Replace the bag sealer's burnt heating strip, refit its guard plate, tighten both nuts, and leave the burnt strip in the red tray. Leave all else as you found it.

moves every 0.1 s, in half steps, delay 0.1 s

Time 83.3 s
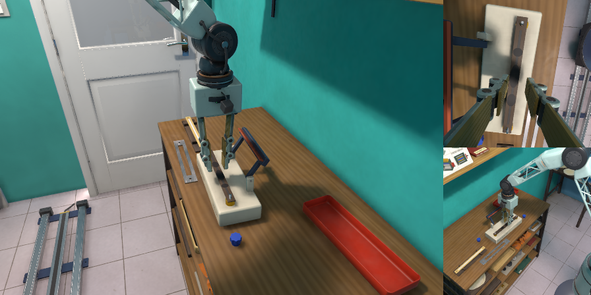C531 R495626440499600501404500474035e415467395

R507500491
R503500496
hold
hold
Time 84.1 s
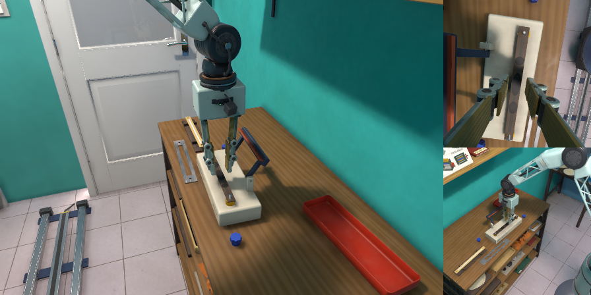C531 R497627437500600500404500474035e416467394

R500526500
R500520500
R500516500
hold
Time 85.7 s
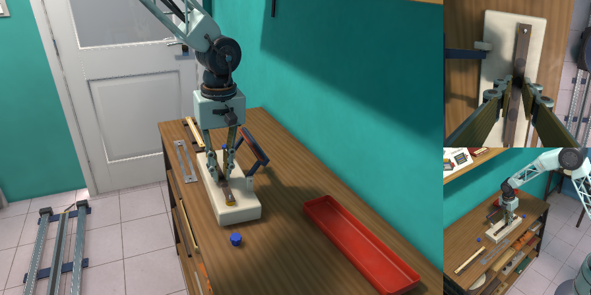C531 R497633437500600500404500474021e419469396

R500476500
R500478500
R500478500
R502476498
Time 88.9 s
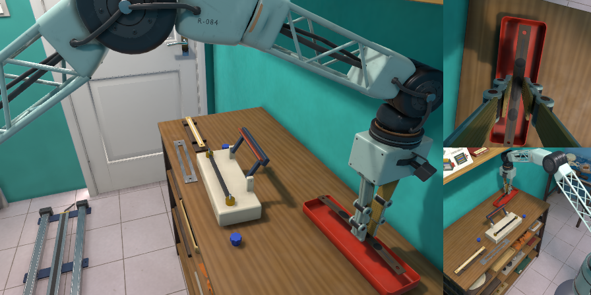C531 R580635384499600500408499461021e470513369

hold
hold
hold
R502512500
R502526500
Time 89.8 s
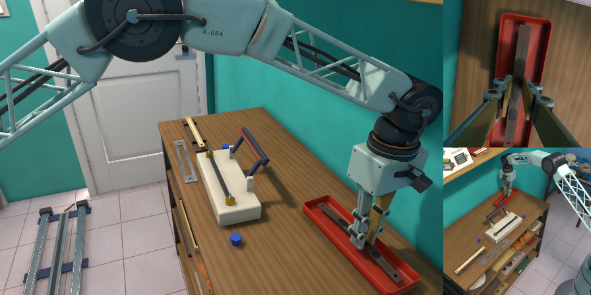C531 R581643383499600500408499461021e472516369

R500516500
R500514500
hold
R500502500
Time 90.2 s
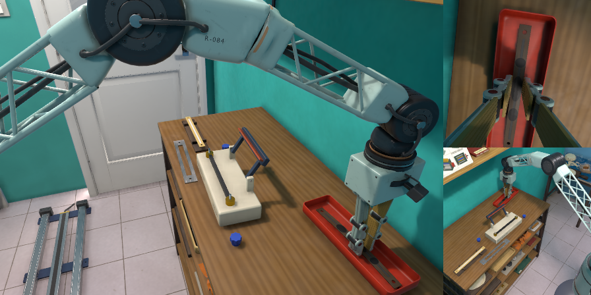C531 R581647383500600500408500461021e473517369

hold
hold
R500500500500500500510
R500500500500500500508
hold
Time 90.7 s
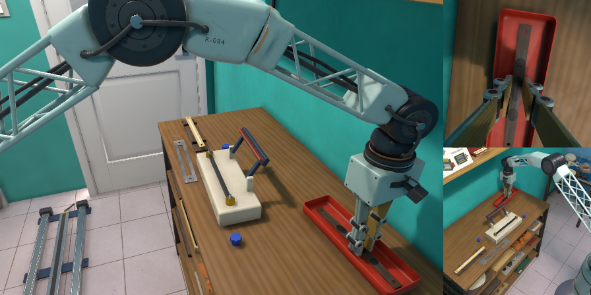C531 R581647383500600500408501461021e473517369

hold
hold
hold
R500486500
R500470500
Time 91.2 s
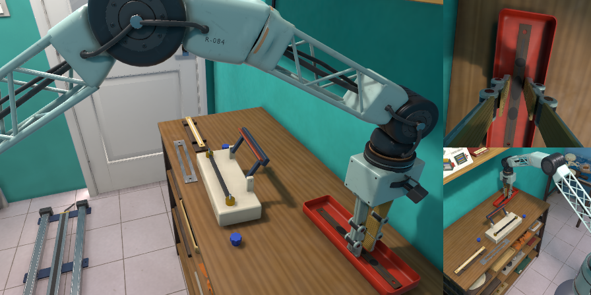C531 R581647383500600500408500461029e473517369

R498448500
R492440503500500498500
R471446510501500492500
R449460515502500484500
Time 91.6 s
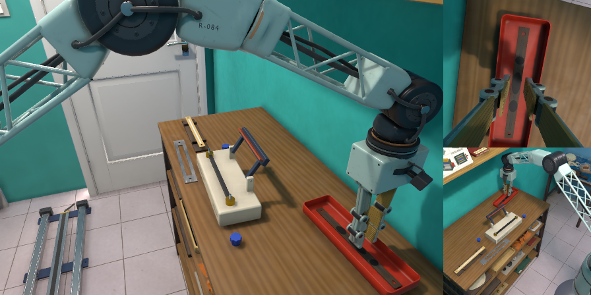C531 R580638383501600500408501461029e469512369

R436468518503502479500
R426472522505502477500
R420478523505502477500
R415478525505500475500
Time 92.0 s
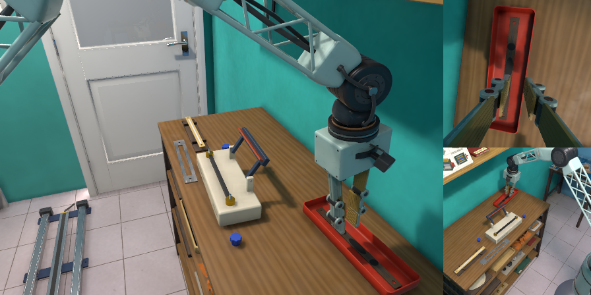C531 R568631387516599503409516462029e452490370

R409478528507500473500
R403478529509500473500
R403478527509502475500
R401482529509500479500
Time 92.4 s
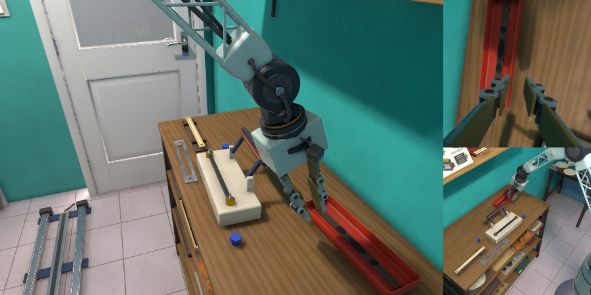C531 R548626393538592507415538464029e429470370

R399484529510500483500
R401488529508500487500
R401492531507500493500
R402496539508500499500
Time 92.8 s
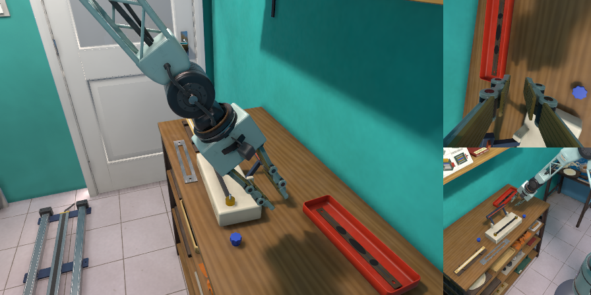C531 R526622399554583513423555467029e411459370

R404500551506498503500
R414502564507498507500
R426502582509498509500
R442502596511498509500
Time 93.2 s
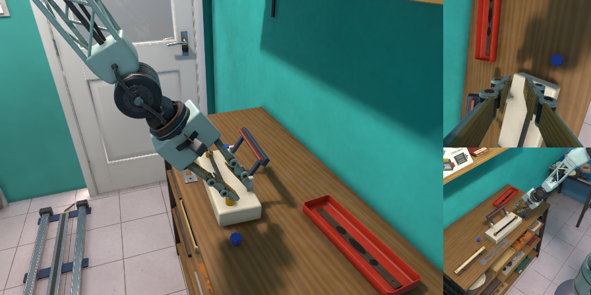C531 R505622408556581517424558470029e399453373

R457502604511496509500
R466502611511496509500
R473502615511496509500
R475502616511496507500
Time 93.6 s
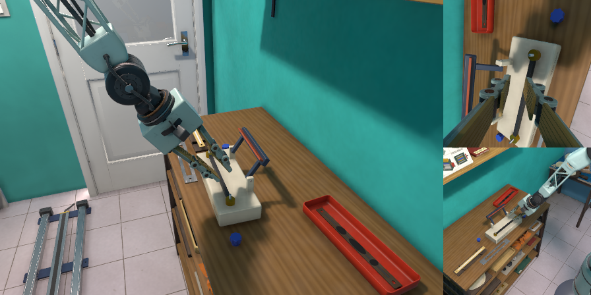C531 R495622428552582523422557474029e394453381

R475500614511496507500
R473502615509496507500
R475500614509496509509
R473502617508496511500
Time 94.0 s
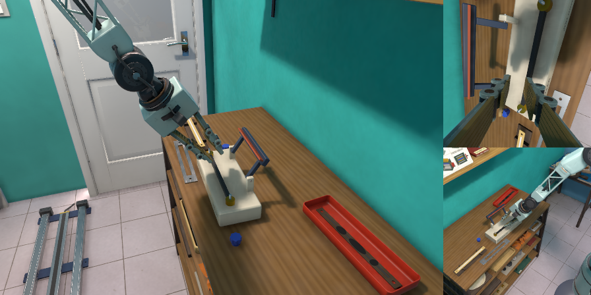C531 R490622451548583529420555476029e393454390

R473502617504498514500
R471508619500498516500
R469510619494498519500
R467510619491498521500
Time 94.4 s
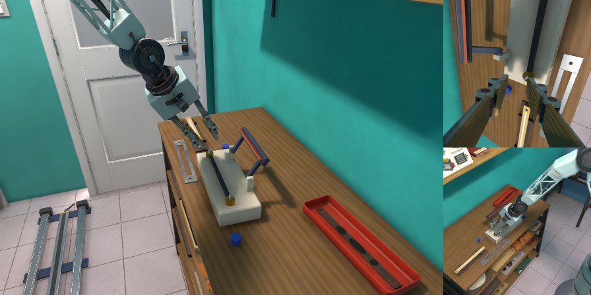C531 R485623473539586531415547477038e394458400

R470514611489498526500
R472514607488500528500
R474514606485500526500
R475514602483500524500
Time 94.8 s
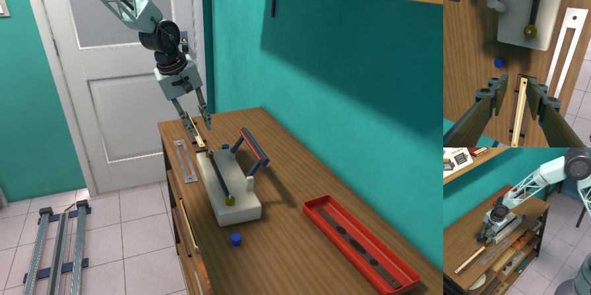C531 R478625497523595522408529473038e397465416

R478514596483500522500
R481516587484500520500
R482520575486500516500
R489528552489500511500
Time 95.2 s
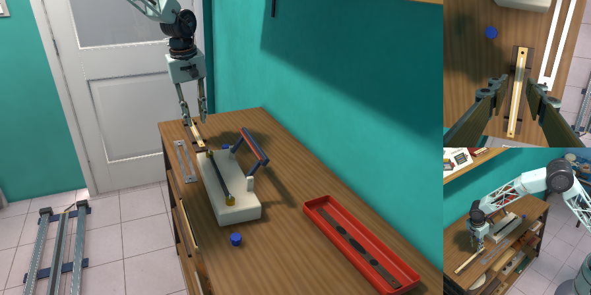C531 R473627517507599507405509470038e403480435

R496536529495500509500
R499534510499500506500
R500524502
R500514500
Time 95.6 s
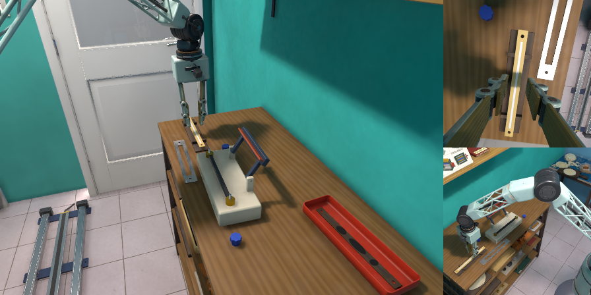C531 R471634525500600499404500470038e408490445

hold
R500502500
R500500500500500500500
hold
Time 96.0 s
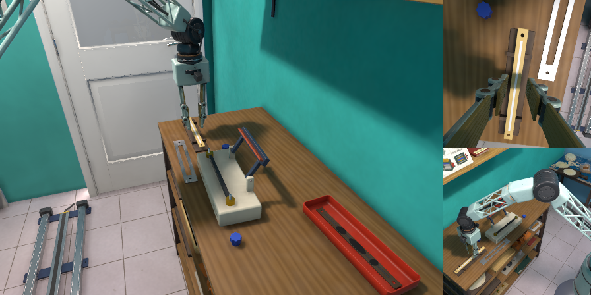C531 R471636525500600500405500470038e408490445

hold
hold
R501512506
R500522512
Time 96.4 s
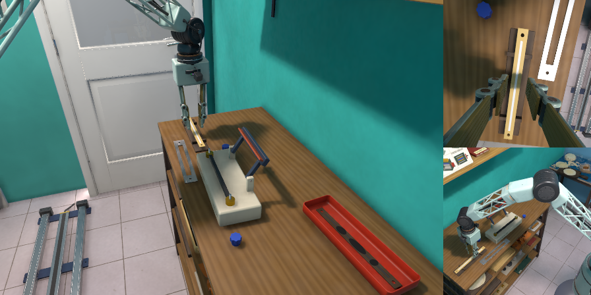C531 R471636525500600500405500470038e408491445

R498532514
R498532512
R499528508
R500520502
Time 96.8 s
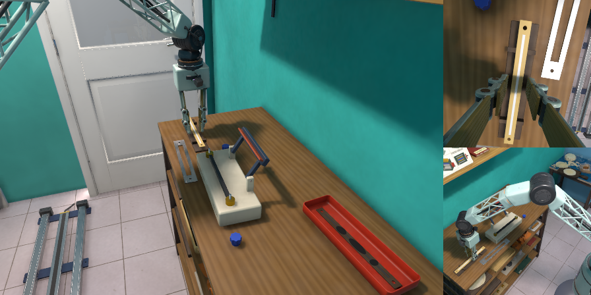C531 R471643528500600500405500470038e410494449

hold
R500504500
hold
R500500500500500500479
hold
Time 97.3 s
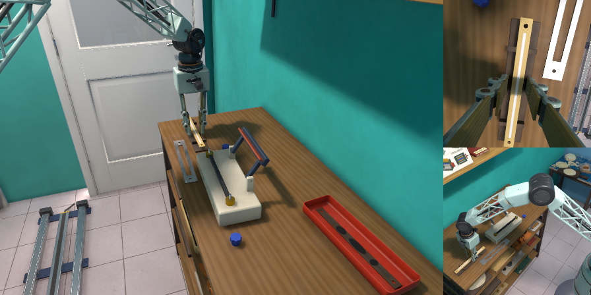C531 R471645528500600500405500470038e410496450

hold
hold
hold
hold
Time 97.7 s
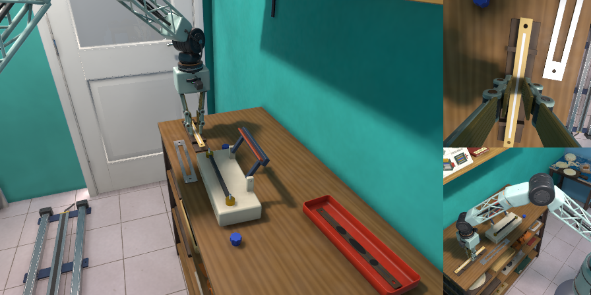C531 R471645528500600500405500470021e410496450

hold
R500500500500500500495
hold
hold
hold
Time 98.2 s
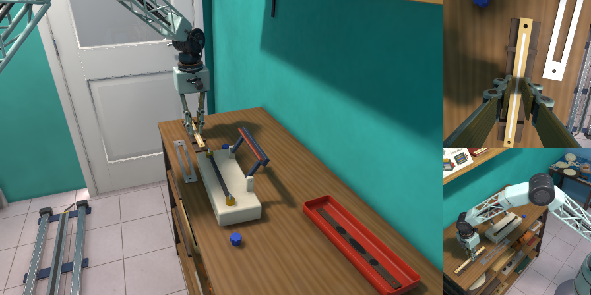C531 R471645528500600500405500470021e410496450

hold
R500486500
R500468500
R498446500
R500430498
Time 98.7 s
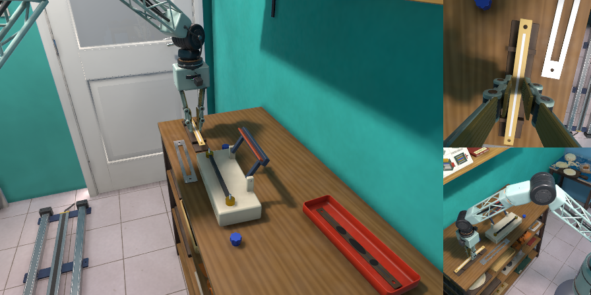C531 R471640528500600500405500470021e409494449

R504418481
R511420458500502500500
R517448427
R524480404498502502500
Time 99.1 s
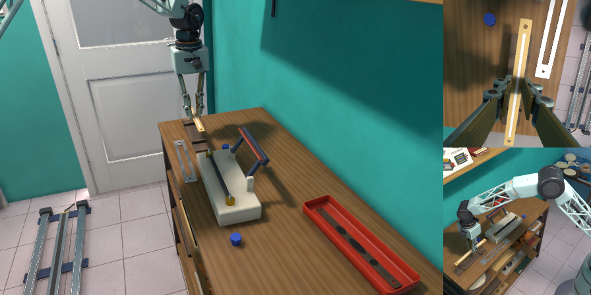C531 R472623522501600501404501471021e406486441

R526502394
R526504392
R526502392
R526504392
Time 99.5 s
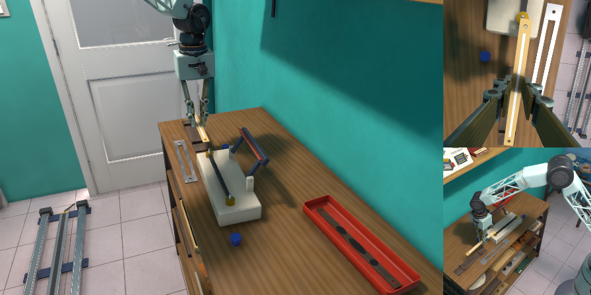C531 R477623499500600502404500472021e407477428

R526504392496502501500
R526504392
R526504392
R524504394
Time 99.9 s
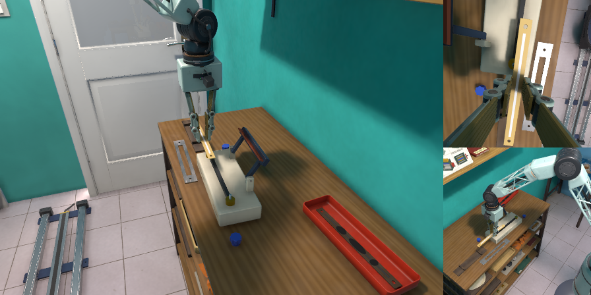C531 R483624475500600502404500472021e409471415

R524504394496502499500
R525502398
R522504408
R518502423
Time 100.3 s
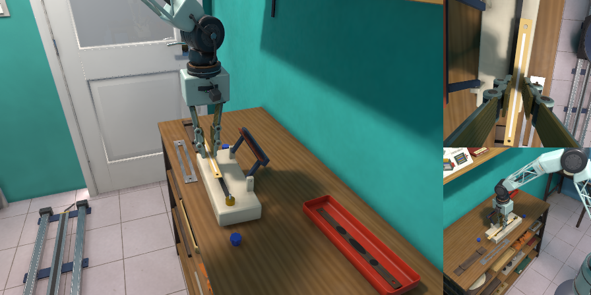C531 R488624453500600502404501473021e410467402

R516504437
R514504450
R510502466
R503500479
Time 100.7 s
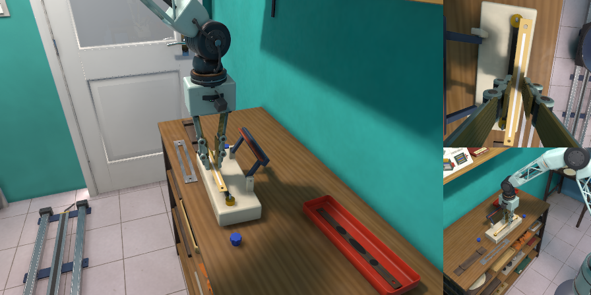C531 R491625440500600501404500473021e412465395

R501500490
R501500496
hold
hold
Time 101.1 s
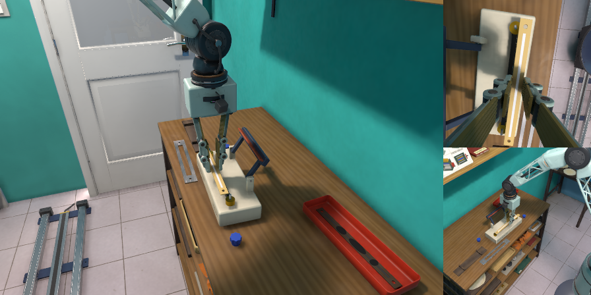C531 R492625438500600500404500473021e412465394

R500500500
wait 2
R512502502
R523506505
R523510505500502502500
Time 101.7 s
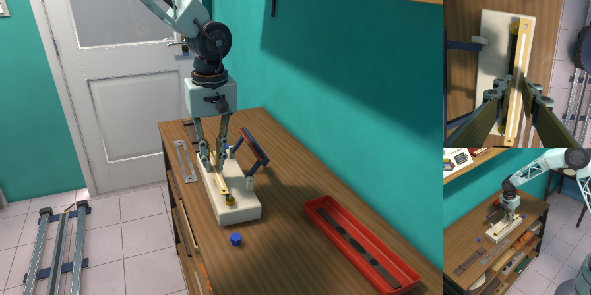C531 R493625438501600500404501473021e413465394

R515512504
R508510503
R504510501
R500510500
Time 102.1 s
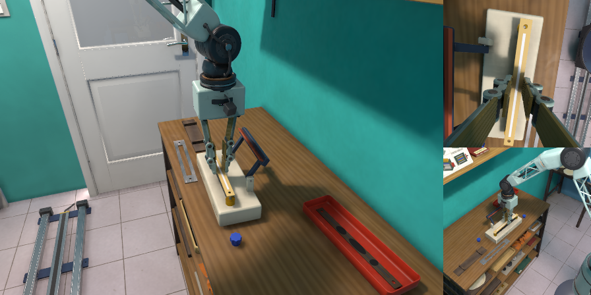C531 R496627439499600500403499474021e417468396

R500512500
R498514500
R500518500
R500518500
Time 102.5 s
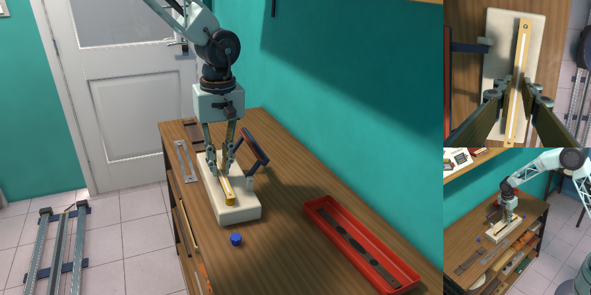C531 R496630439500600500403500474021e418469396

R500514500
R500508500
hold
hold
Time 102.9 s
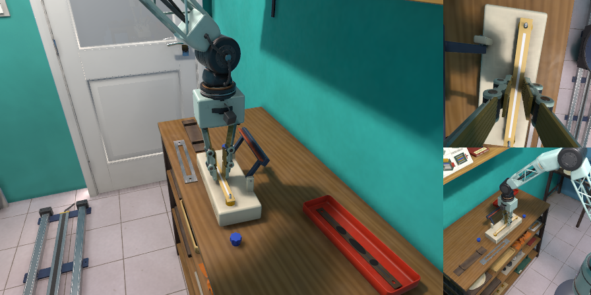C531 R496633439500600500403500474021e419470397

hold
R500500500500500500514
hold
hold
hold
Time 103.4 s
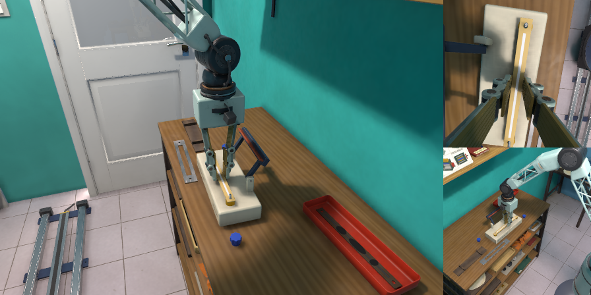C531 R496633439500600500403500474030e419470397

hold
hold
R500486500
R496474503500500500515
R484470518
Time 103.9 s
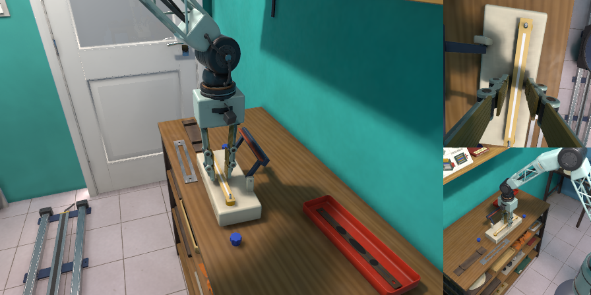C531 R496632439500600500403500474035e419469397

R471478540
R454488563
R441494576
R436500585
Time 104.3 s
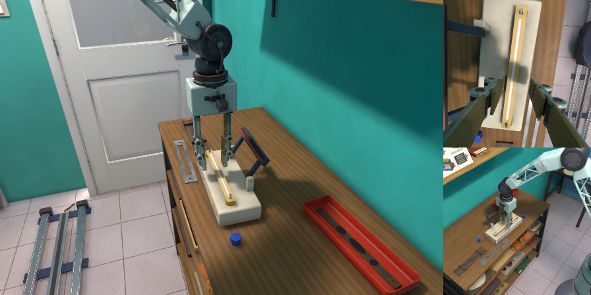C531 R490627447500600500403500474050e413467400

R436500585
R438500585
R438500583
R443504574
